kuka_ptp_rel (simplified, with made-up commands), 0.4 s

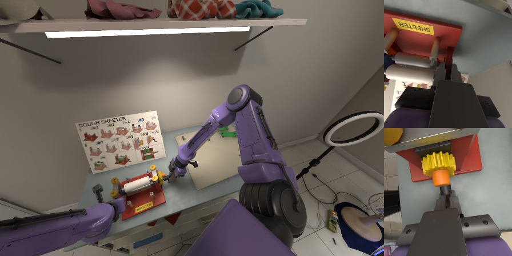R joints 121 42 16 115 -34 -11 -60, 441 -200 40, 17 46 -87, 94 -33 0, 13. L joints 122 7 32 118 29 40 112, 484 46 90, 54 -19 -82, 34 94 0, 16. Torso joints 795. Base. Head -42 42. Camera 112 -56 718, 55 -50 -67, -67 -74 0

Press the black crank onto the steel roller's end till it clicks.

R: PTP_REL {A1 -0.32, A2 -1.36, A3 0.59, A4 -0.14, A5 0.36, A6 0.56, A7 0.66}
R: GRIP(0.4)
L: PTP_REL {A1 -0.12, A2 -0.81, A3 0.56, A4 -0.18, A5 0.59, A6 0.47, A7 -0.03}
L: GRIP(0.2)
